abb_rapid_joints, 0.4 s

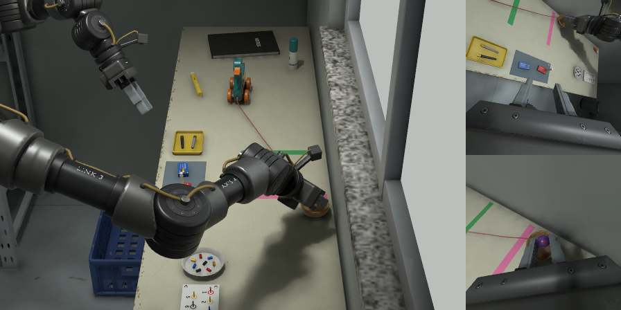R joints 53 58 -56 77 -38 -24 -94, 693 -516 43, 72 -3 -70, -4 -100 0, 24. L joints 79 5 -68 92 -70 -14 -51, 527 -129 184, 15 -63 -76, -66 -64 40, 42. Torso joints 695. Camera -373 -1381 1103, 56 60 -57, 72 -69 -1
T_ROB_R: MoveAbsJ [52.8,57.6,-55.9,76.8,-37.9,-23.6,-93.7], vmax, fine, tool0;
T_ROB_R: g_MoveTo 23.5;
T_ROB_L: MoveAbsJ [79.0,5.5,-67.6,92.4,-70.3,-13.9,-50.8], vmax, fine, tool0;
T_ROB_L: g_MoveTo 42.0;
Set_torso [695.4];

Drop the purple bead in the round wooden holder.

T_ROB_R: MoveAbsJ [52.3,56.6,-56.4,74.2,-36.1,-22.4,-95.4], vmax, fine, tool0;
T_ROB_R: g_MoveTo 38.5;
T_ROB_L: MoveAbsJ [79.1,5.3,-67.7,91.8,-70.2,-13.8,-51.1], vmax, fine, tool0;
